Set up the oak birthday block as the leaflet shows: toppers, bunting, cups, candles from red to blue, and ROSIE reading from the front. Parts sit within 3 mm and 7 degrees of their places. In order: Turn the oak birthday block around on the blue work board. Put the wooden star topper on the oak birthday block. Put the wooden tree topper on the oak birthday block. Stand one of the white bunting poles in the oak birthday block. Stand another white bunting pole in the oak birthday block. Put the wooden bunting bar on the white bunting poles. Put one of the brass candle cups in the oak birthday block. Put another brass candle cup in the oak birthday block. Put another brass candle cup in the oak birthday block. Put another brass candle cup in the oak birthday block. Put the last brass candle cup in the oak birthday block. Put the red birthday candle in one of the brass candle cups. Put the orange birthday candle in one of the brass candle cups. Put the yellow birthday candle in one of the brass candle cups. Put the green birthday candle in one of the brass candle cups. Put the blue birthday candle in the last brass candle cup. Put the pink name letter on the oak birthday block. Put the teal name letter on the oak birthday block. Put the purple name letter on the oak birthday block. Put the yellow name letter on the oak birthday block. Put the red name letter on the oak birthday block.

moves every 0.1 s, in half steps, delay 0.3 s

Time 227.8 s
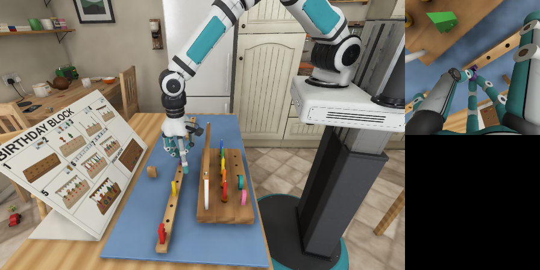C531 R479596389502600499400502508009t500489647i611464631m508511647r493511647l389464631e552466410

R506432498i494502504l506502504
R514410491i494502504l506502504
R526394484
R540390480i494502503l506502503
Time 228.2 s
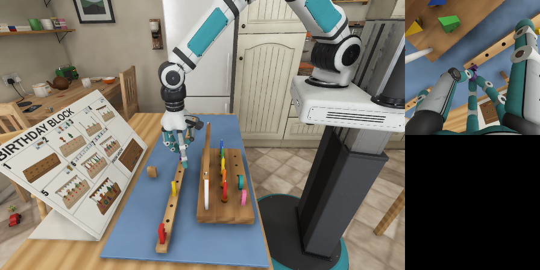C531 R479589389502600499400502508009t500489647i604466637m508511646r493510647l396466637e555462411

R559400475
R578414469i496501502l505501503
R595442464i496501502l504501502
R607474464
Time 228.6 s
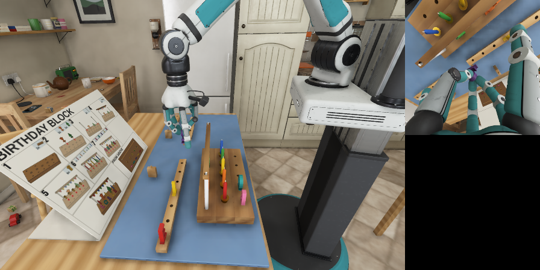C531 R485568386502600499400502508009t500489647i597469641m508511646r493510647l402468641e566451413

R609508462500498500500
R604538459501498502500
R589566461501498502500
R572586464
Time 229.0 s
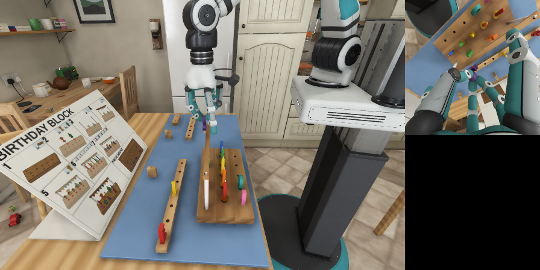C531 R504555378502600500400502508009t500489647i592470644m508511646r493510647l408470644e584441414

R551596471
R532594482
R518578490498498501500
R509554498
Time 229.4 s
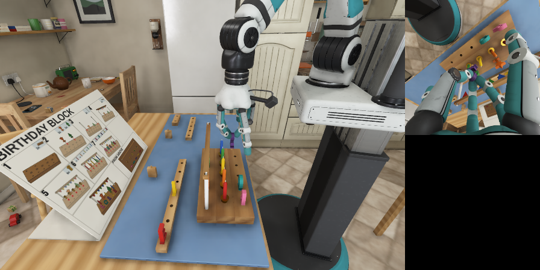C531 R523569370500600501400500506009t500489647i591470644m508511646r493510647l409470644e589440411

R504528502
R501510502
hold
hold
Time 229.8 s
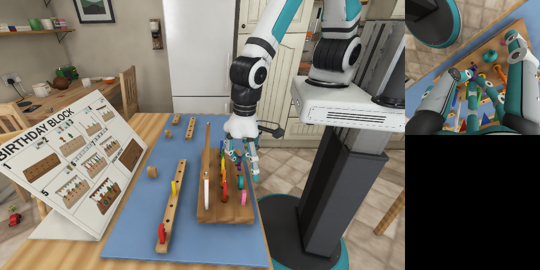C531 R528586366500600501400500505009t500489647i591470644m508511646r493510647l409470644e581445404

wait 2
R501500502
R503502503500498500500
R504506502
R503506500
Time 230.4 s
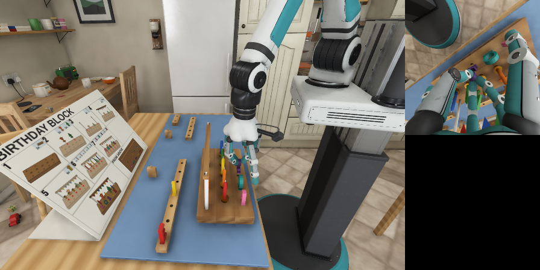C531 R528588366500600500400500505009t500489647i591470644m508511646r493510647l409470644e580445403

R501508502
R501510502m498495497r502493497
R501510502
R501508502
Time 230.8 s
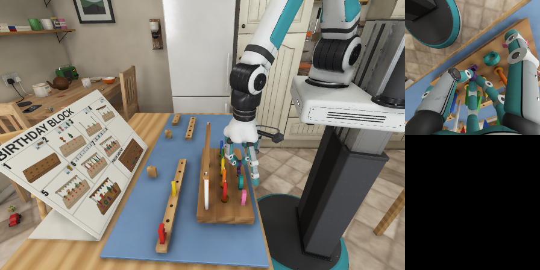C531 R528589366500600500400500505009t500489647i591470644m508511646r493510647l409470644e580446402

R501508502
R501508502
hold
hold
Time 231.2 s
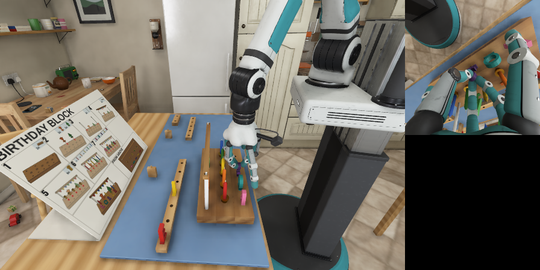C531 R528591366500600500400500505009t500489647i591470644m508511646r493510647l409470644e578447401

hold
R503500500t500503498m499497499r501497498
Rt500501500m500499500r500499500
R501500502t500499500m500501500r500501500
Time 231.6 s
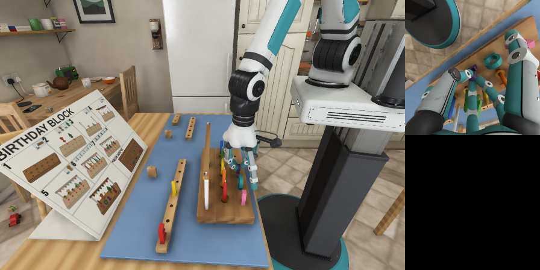C531 R527593366500600500400500505009t500489647i591470644m508511646r493510647l409470644e577448401

Rm501501500r499501500
hold
R503496500t500499500m501501500r499501500
R503492500t500495500i501500499m503504500r497504500l499500499
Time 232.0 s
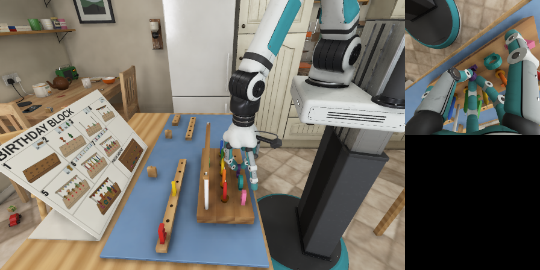C531 R527593366500600500400500505010t500487647i591470644m508511647r492511647l409470644e577448401

R501488502t500491499i511496494m504506500r496505500l489496494
R503478503t500494499i513496492m504505500l484495490
R503464503i513496492m502502501l485495490
R503442500498502501500i512496491r499501500l489496491
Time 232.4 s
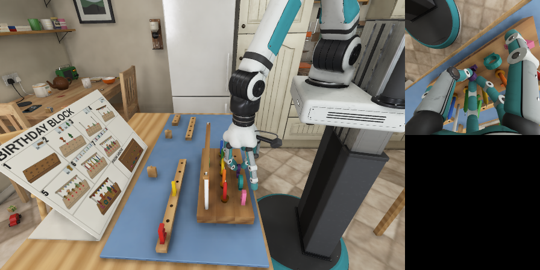C531 R528592366500600500400500505014t500485647i591470644m509513646r491512647l409470644e578448401

R503428500500504500500i509497492m500499500l492498494
R504436502
R503456500i502499498l497499498
R501476502i504499496
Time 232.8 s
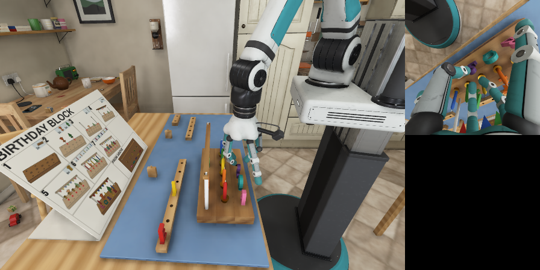C531 R528585366499600500400500505025t500479646i606466635m512517647r488516647l393465634e582444404

Ri504499496
Ri504499496l499500499
Ri502499498
hold
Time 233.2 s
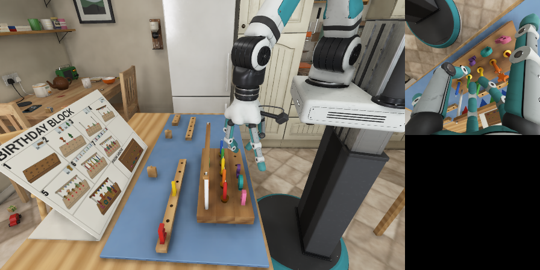C531 R528575366500600500400500506025t500479646i610464632m512516647r488516647l388464630e588441408

Ri504499496
R501500502l498499498
hold
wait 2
Rt500497502i502499498m502503501r498503501l501500501
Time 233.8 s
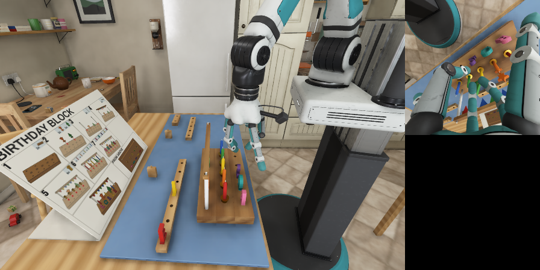C531 R528575366500600500400500506025t500479646i611464631m512516647r488516647l388464630e588441408

Rt500480506i495501503m512516505r488516505l508503506
Rt500456507i485505511m526536506r474536506l517506513
Rt500444501i478507514m535548501r465548500l523508515
Rt500451494i482506509m530542495r470542494l520506511
Rt500471493r481526493
hold
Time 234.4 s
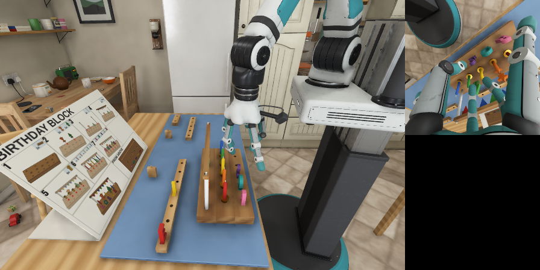C531 R528575366500600500400500506062t500459653i604466637m523531652r477531652l395466635e588441408

hold
hold
hold
R500492500t500506500i496501501m498498500r502497500l504502501
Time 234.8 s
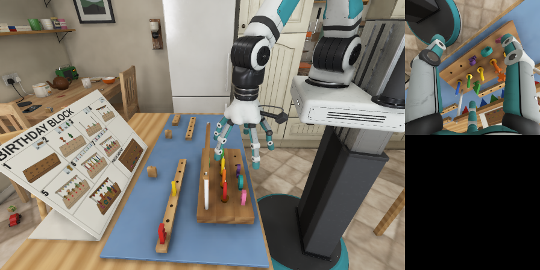C531 R528575366500600500400500506158t500411647i585473647m552571647r448572647l414472646e588441408

R497484497t500510500i492502501m496495500r504495500l508503501
R491478489t500511500i490503501m495492500r506492500l510504501
R483476483t500509500i489504500m494491500r506492500l511503500
R478480479t500507499i490503499m494491499r506492499l510503499
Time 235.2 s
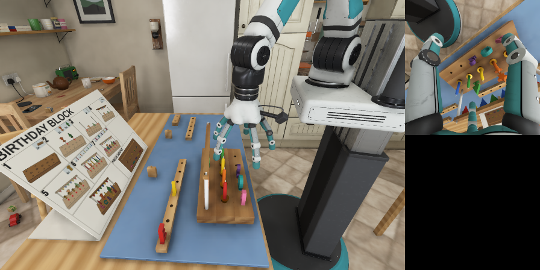C531 R528574366500600500400500506158t500411647i585472646m552572647r448572647l415472646e588441408

R474484480499502498500t500505499i491503499m494492499r506492499l509503499
R469486481t500504500i491503500m494492500r506492500l509503500
R466486481t500505500i490503500m494492500r506492500l510503500
R461488480t500507500i489504500m493491500r507491500l511504500
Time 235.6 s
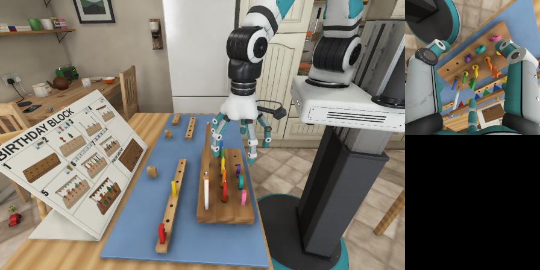C531 R524570363500600500400500506136t500425647i571477647m545561647r455562647l429477647e588441407

R454488481499500498500t500508500i489504500m493490500r507491500l511504500
R442486483t500509500i489504500m493490500r507491500l511504500
R433486485t500508500i489504500m493490500r507491500l511503500
R427486490500500497500t500508500i489504500m493491500r507490500l511503500
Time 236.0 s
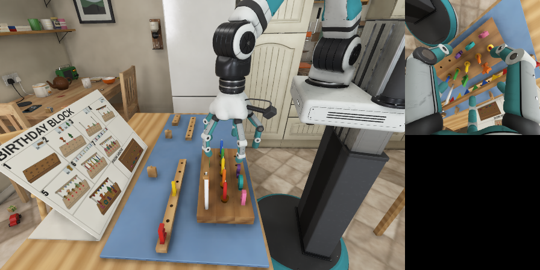C531 R516567358501600500400501507115t500431647i560480647m537551647r462552647l440480647e583444405

R424486492t500508500i489504500m493491500r507490500l511503500
R423488498t500509500i489503500m493490500r507490500l511504500
R424492502499502498500t500510500i488503500m493490500r507490500l512504500
R430498506t500511500i488503500m493490500r507490500l512504500
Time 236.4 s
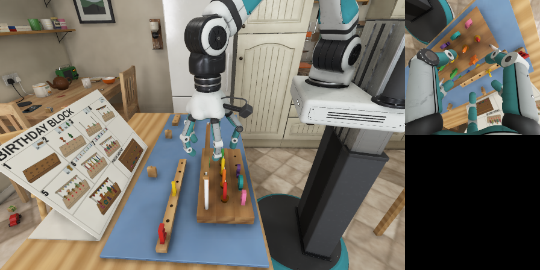C531 R502565354503600500400503507090t500441647i547485647m529540647r471541647l453484647e574450401

R440504505t500511500i488504500m493490500r507490500l512504500
R455514506500500500500t500511500i489504500m493490500r507490500l511504500
R468526503t500511500i490504500m493491500r507490500l511503500
R482540500t500511500i494502500m497495500r503495500l506502500
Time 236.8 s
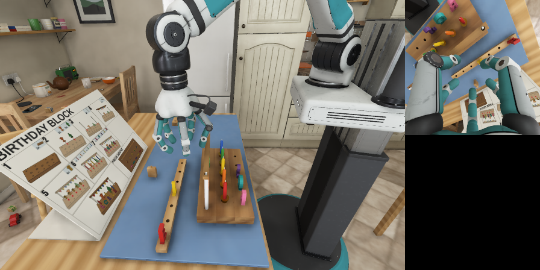C531 R485564354505600499400505508063t500453647i534489647m521529647r479530647l466489647e564458399

R492552496t500511500i496501500m497497500r503496500l504501500
R501564494t500511500
R505570496t500504498i492502497m495494497r505493497l507503497
R506566498t500511493i481506489m489484489r512484489l519506489
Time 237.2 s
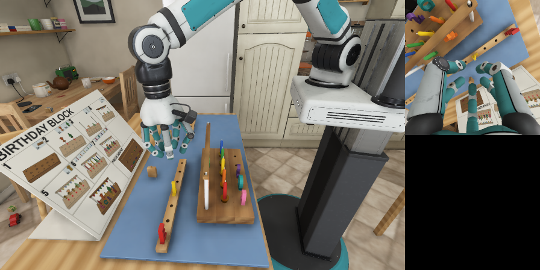C531 R477570354506600500400506508037t500467647i522493647m514519647r486519647l478493647e557466398

R504556499t500502500i501500500m501500500r500501500l499500500
R504544499t500504499i497501498m498497498r502497498l503501498
R504534502t500508497i491504494m494492494r506492494l509504494
R504528502t500515492i481507487m488484487r512484487l519507487
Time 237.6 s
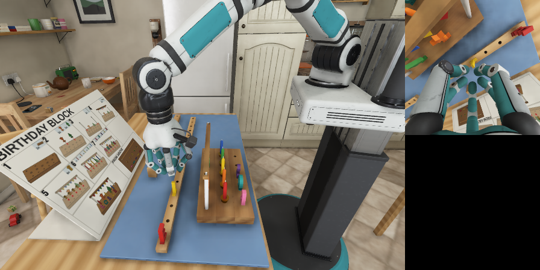C531 R476584353505600500400505508019t500478644i514495644m509512644r491512644l486495644e553472395

R504526502t500497503i509497504m505507504r494508504l491497504
R503522500
R501514502i512497506m506509505l488497506
R501506502t500497502
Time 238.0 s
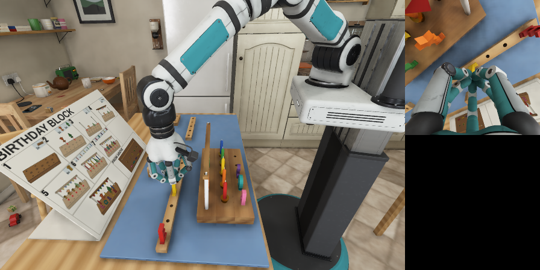C531 R477593353505600500400505508006t500486641i507496640m506508641r494508641l492496640e551476394

hold
hold
hold
hold
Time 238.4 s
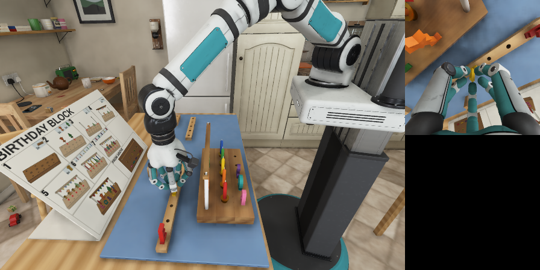C531 R477597353505600500400505508025t500480646i519493646m512516646r488517646l481493646e550478393

hold
R504496502
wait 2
R503498500
hold
Rt500504499i498501500m499498500r501498500l503501500
Rt500506499i496502500m498497500r502497500l504502500
Rt500505500l504502500
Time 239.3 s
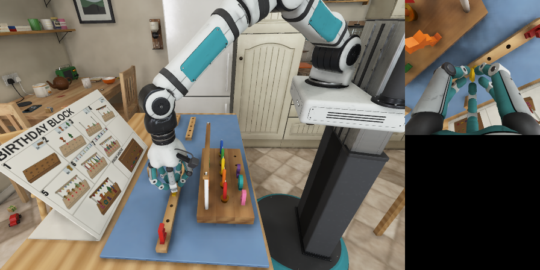C531 R477597353505600500400505508026t500479647i519493646m512517646r487517646l480493646e550478393

Rt500504500i496502500m497496500r503497500l505502500
Rt500504500i496501500r503497500l505502500
Rt500505500i496501500m497496500r503497500l505502500
Rt500504500i495501500m497496500r502496500l505502500
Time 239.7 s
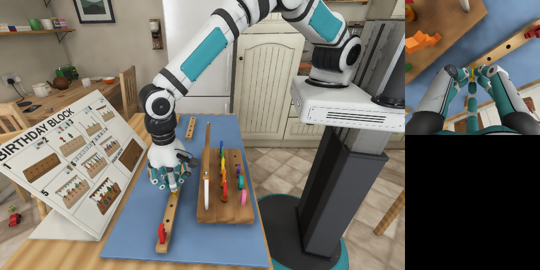C531 R477597353505600500400505508019t500484646i516495646m510515646r489515646l484495647e550478393

Rt500504500i495502500m497496500r502496500l505501500
Rt500505500i495502500m497496500r503496500l506501499
Rt500500499i494502500m500500499r500499500l508502502
Rt500500499i492502501m500500499r500500499l502501499
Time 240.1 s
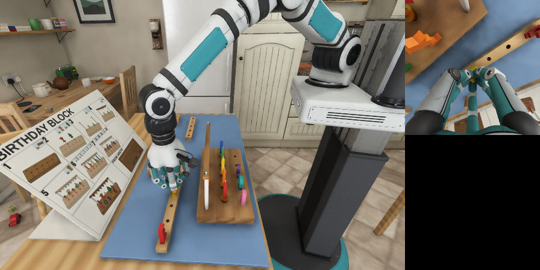C531 R477597353505600500400505508010t500489647i512496647m508511647r492512647l488497647e550478393

Rt500505497i492502498m497495497r503496497l506502495
Rt500507497i493502494m495492496r505493496l508503492
Ri493502493
R503490503t500505498i494502494m496494497r503495497l508502495
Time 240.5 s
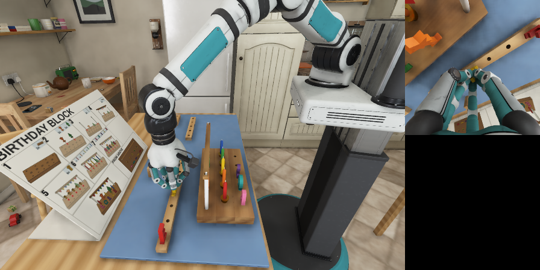C531 R477597353505600500400505508010t500488647i510497650m508511647r492511647l491497650e550478393

R504476502
R504458502
R504444502i495503497r503495498
R511424504
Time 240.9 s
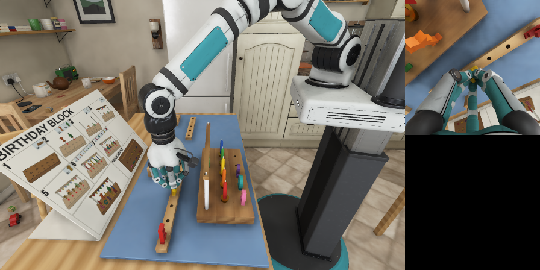C531 R477596353505600500400505508007t500490647i509497647m507510647r493511647l491497648e550478393

R523402509
R540390517
R557392526
R572406534500500500500t500504498i495502497m495493496r503494497
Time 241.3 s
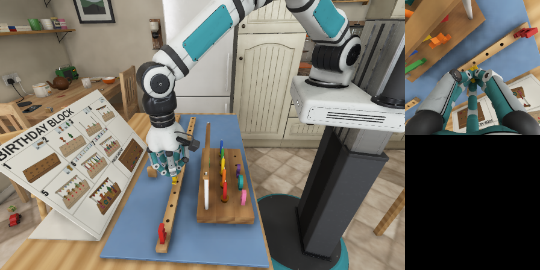C531 R478582354505600499400505508008t500490647i509497647m507510647r493511647l491497648e554471395

R587424543501500502500
R596448548501498502500t500505498m495492495r504494496
R603474550500498503500i495503497l508503495
R603504553500500503500
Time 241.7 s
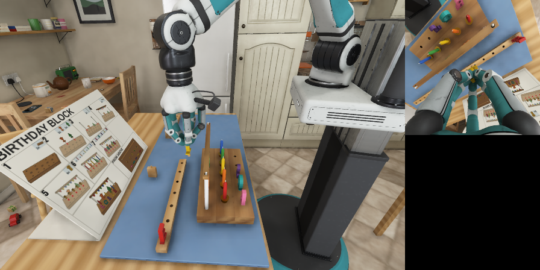C531 R491561360504600499400504508008t500490647i509497647m507510647r493511647l491497648e567454402

R603532553501500502500
R593560548501500502500
R577586540501500502500
R557598531
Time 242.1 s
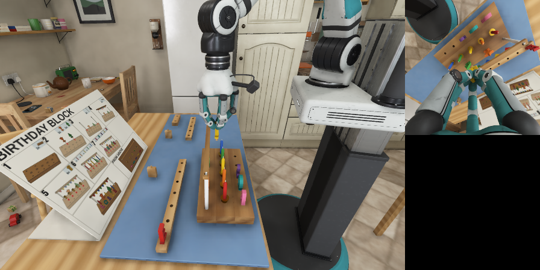C531 R513558371501600499400501507007t500490648i509497647m507510647r493511647l491497647e586441411

R535598521
R519582513
R508556506
R505530503
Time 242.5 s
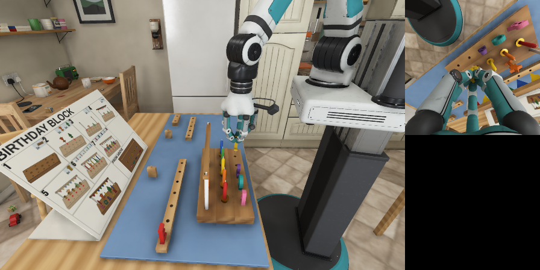C531 R528577378500600500400500507007t500490648i509497647m507510647r493511647l491497647e589439413

R504510502i496502498r503494497l507502496
hold
R501498502
hold
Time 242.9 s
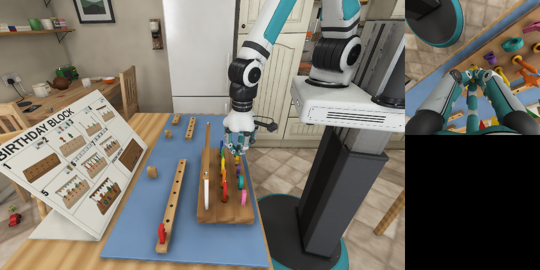C531 R529588379500600500400500507007t500490648i509497647m507510647r493511647l491497647e582443409

hold
R501500502500492500500
R501504502500488500500
R501506502501492502500
R501506502
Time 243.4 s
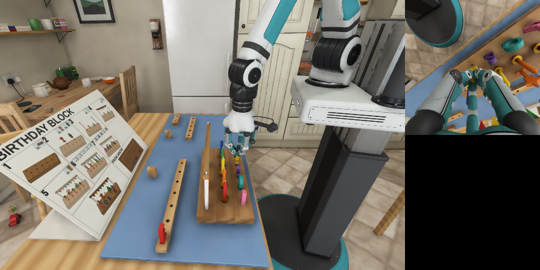C531 R529588379500600500400500506007t500490648i510497648m507510647r493510647l491497648e582443409

R504508502
R504510502
R501508502
R501508502
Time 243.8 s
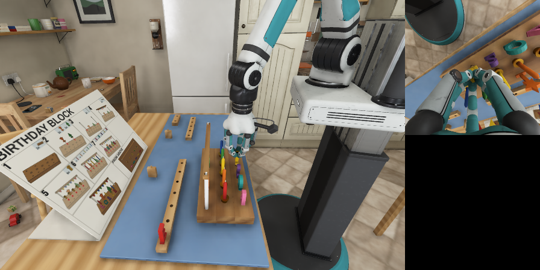C531 R529590379500600500400500501007t500490648i510497648m507510647r493510647l491497648e581444408

R501508502
R501508502
R501504502
hold
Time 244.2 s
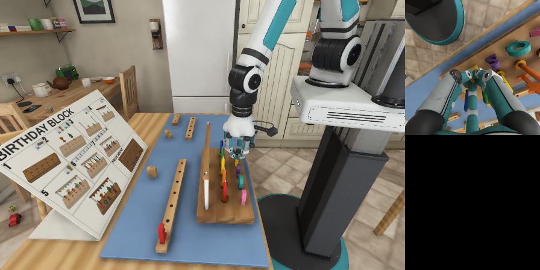C531 R529592379500600500400500501007t500490648i510497648m507510647r493510647l491497648e579445407

hold
Rt500503499i498501499m498496498r502497499l504501498
R501500502t500501500i499500500m500499500r500499500l501500500
Rt500499500i501500500m500501500r500501500l499500500
Rm500501500
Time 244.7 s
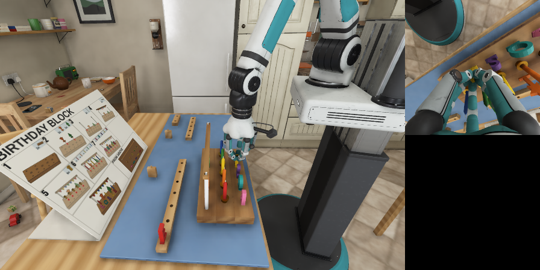C531 R529593379500600500400500501007t500490648i510497648m507510647r493510647l491497648e578445407

Rt500499499i501500499m500501499r499501499l499500499
R503496500t500499499i502500499m501501499l499499499
R503492500t500494499i505498499m503504499r497504499l495498499
R503488503t500492500i508498500m505506500r495506500l492497500
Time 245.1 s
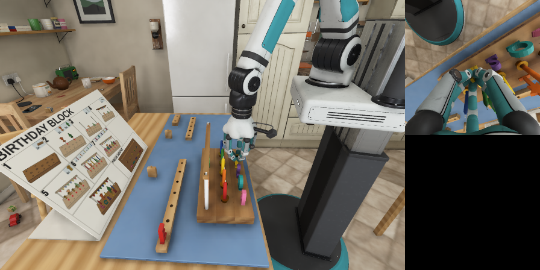C531 R529594379500600500400500501010t500488648i511496648m508511648r492512648l490496648e578446407

R503478503t500490500i509497500m506507500r494508500l490497500
R500464500t500492500i509497500m505507500r494507500l490497500
R491440492m503504500r497504500l494498500
R478420479r499501500
